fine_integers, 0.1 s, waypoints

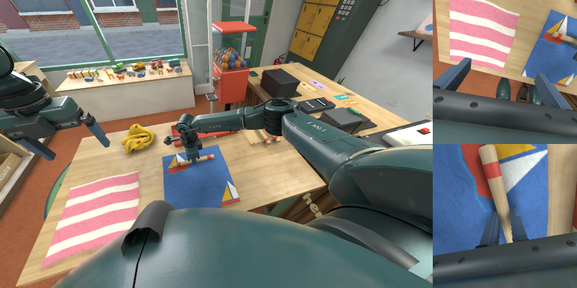R 502 -62 822, 1 0 -100, 100 -6 1, 19. L 439 216 1087, 0 0 -100, 0 -100 0, 110. Base. Head -20 48. Camera 103 -27 1360, 63 -23 -74, -34 -94 0
50210,-6245,82186,22851,21446,31,1859,43906,21575,108717,31406,20,-12,11000,0,0,0,-3503,8386

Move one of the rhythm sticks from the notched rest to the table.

50178,-6337,82088,22979,21270,-26,1201,43896,21578,108698,31406,19,-10,11000,49,-36,9,-3590,8386
